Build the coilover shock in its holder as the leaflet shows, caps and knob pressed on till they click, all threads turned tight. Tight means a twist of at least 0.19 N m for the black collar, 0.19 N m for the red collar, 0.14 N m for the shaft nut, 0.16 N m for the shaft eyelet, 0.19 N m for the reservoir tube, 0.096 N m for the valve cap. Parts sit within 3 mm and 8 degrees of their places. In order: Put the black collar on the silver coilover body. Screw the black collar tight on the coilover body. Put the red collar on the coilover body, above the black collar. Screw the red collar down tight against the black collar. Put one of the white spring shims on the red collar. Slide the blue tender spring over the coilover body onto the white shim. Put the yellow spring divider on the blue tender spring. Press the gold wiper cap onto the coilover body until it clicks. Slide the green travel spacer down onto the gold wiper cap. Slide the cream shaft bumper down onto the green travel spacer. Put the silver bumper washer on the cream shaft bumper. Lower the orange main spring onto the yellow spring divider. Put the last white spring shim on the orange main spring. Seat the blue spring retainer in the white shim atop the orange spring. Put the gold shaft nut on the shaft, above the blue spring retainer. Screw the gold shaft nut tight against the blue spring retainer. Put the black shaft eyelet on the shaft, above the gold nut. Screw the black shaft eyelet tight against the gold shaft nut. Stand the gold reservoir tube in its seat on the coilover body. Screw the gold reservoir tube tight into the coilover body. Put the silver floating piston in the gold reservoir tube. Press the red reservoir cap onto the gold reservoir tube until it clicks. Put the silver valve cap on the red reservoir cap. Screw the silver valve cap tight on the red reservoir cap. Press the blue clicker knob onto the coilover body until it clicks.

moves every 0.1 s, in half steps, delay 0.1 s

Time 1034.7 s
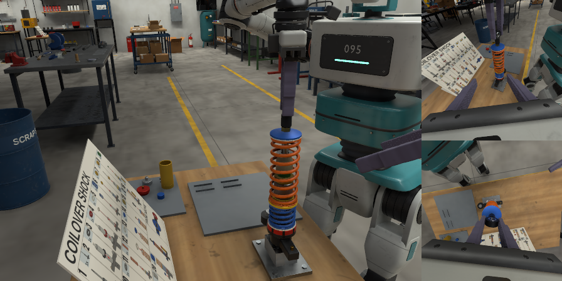C522 R538557430500600500469500405037e516501501 L566563382445557561575500567088e670545369

R500502500500608500500
R500502500500608500500
R500502500500610500500
R500502500500610500500
R500502500500610500500e515474505
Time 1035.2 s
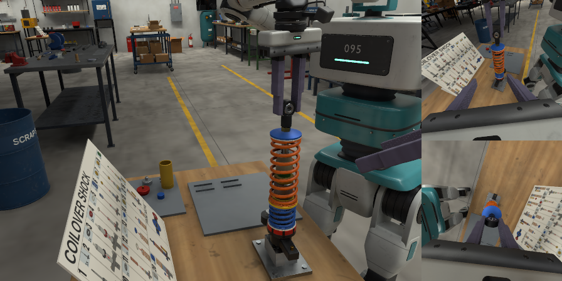C522 R538557430500600500401500489037e518496502 L566563382445557561575500567088e670545369

R500502500500610500500
R500502500500608500500
R500502500500608500500
R500502500501610502500
R500502500501610502500
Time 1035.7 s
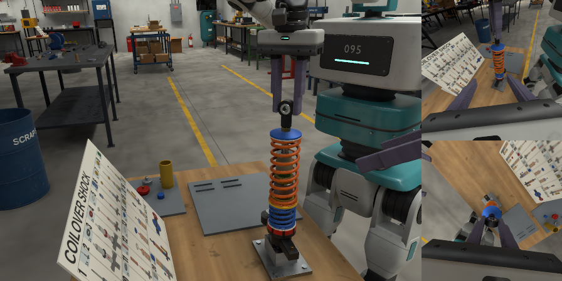C522 R538557430500600500433500574037e523489503 L566563382445557561575500567088e669545369

R498502501500602500500
R498502501500564500500
hold
hold
hold
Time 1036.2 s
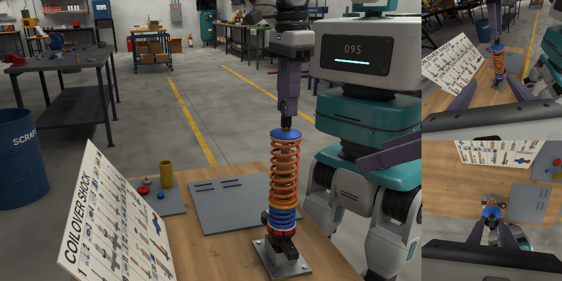C522 R538557430500600500483500598037e525486504 L566563382445557561575500567088e670545369

R499500498500508500514
hold
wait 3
R500500500
hold
hold
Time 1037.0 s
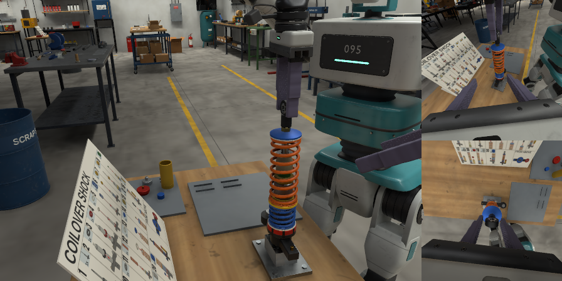C522 R538557430500600500486500599051e525486504 L566563382445557561575500567088e669545369

R500476500
R499452503500498500500
R494446510501492502500e515478510
R484454521500486504503
R471470537499474510500
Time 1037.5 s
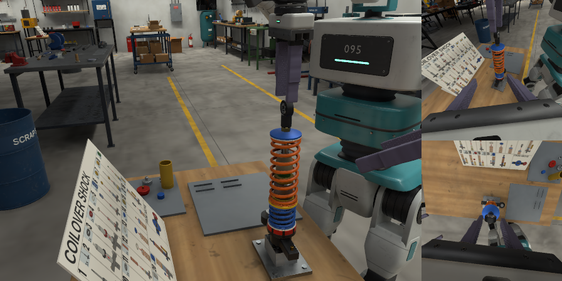C522 R536546433498600499478500597051e527482507 L566563382445557561575500567088e669545369

R456488557496458514507
R442498577493444516500
R432502591491432517510
R428504596488428519500
R430504595485428518503
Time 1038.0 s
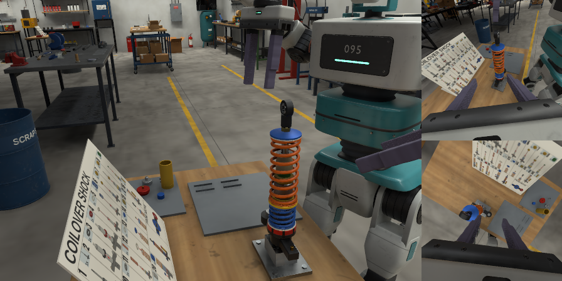C522 R520545453486598486432501573061e515485536 L566563382445557561575500567088e670545369

R438502586485432513500
R448502575487442510500e484562622
R461502557491458505500e496548590
R475500537495470503500
R488502519497484502500
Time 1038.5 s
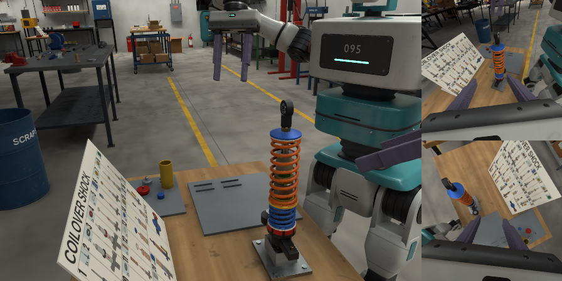C522 R507546472490594467405500531064e510500566 L566563382445557561575500567088e670545369

hold
hold
hold
hold
R499498498
R501498497500498500500
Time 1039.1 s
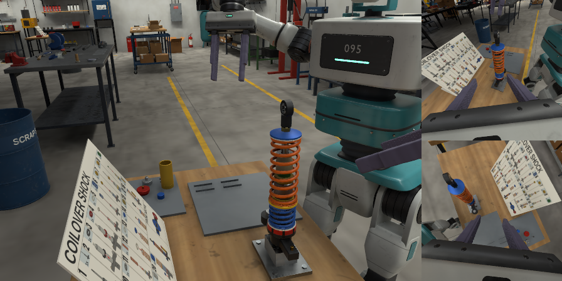C522 R507546472489594467405500531064e510501567 L566563382445557561575500567088e670545369

R503500494500496500500
R503500489497494499500e493510492
R502500487497492499500e491516492
R503500485496490498500e490516490
R505498481495488498500e487520489
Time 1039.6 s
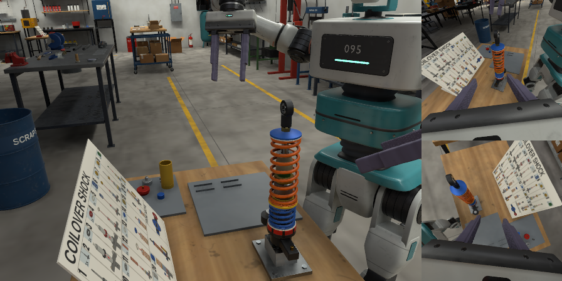C522 R508546470492593465403501525064e508503565 L566563382445557561575500567088e669545369

R504498479495486498500e487520489
R503500477494484497500e486526487
R504498475491484496500e484532488
R504496475489484497500e484534488
R501496474487482498500e484538488
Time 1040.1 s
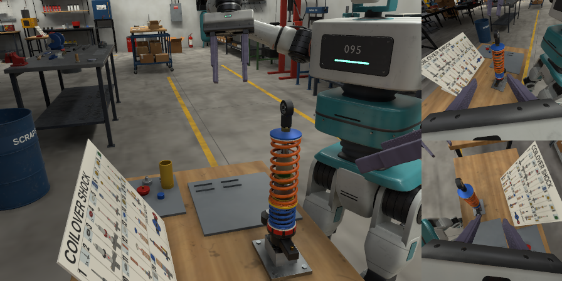C522 R509545463500591458401505511064e504511561 L566563382445557561575500567088e669545369

R500498475486482496500e486542487
R497498474485482495500e486548487
R495496475484484495500e487550485
R490496478484484495500e489552488
R487498482481486495500e493554495
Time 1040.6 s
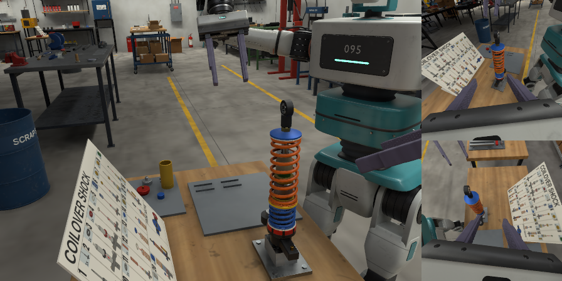C522 R508544456511584447401509494064e500524557 L566563382445557561575500567088e670545369

R481500483480488493500e495562498
R473502490481490495500e498564497 Le500500500
R469506494479490496500e502568499
R462508498478494494500e505570502
R455512505478496494500e509568504
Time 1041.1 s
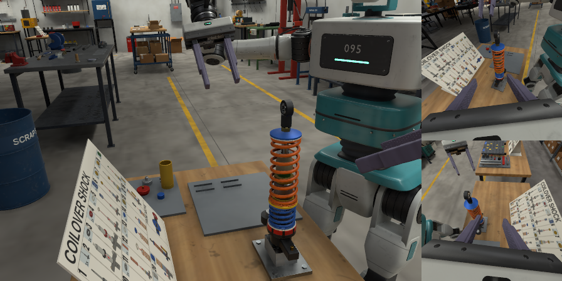C522 R501545453521572434403511481064e500542557 L566563382445557561574500567088e670545369

R451518514479498496500e514564513
R446526522482502496500e519564517
R441532529482506496500e523566517
R438538537482508496500e527564519
R436546545485510497500e531562522
